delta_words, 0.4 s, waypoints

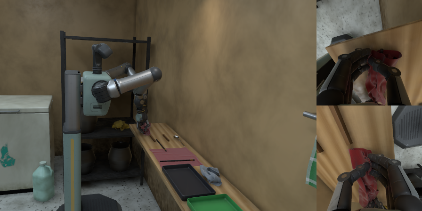R -71 664 1967, 19 98 6, -98 19 -10, 0, tips 0 -6 142, 23 6 144, 0 11 146, -23 6 145. L -97 673 2176, 0 100 -1, 100 0 -4, 0, tips 0 6 142, 23 -5 145, 0 -10 146, -23 -4 144. Base. Camera 691, 1 23 97, 100 -6 0

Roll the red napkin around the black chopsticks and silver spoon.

R right 6 up 16 away 2 tipnear 1 tipleft 4 open 1t500505498i500500500m500493498r500500500 L right 4 up 18 ccw 1t500497499i500500500m500506498r500500500 B500500500
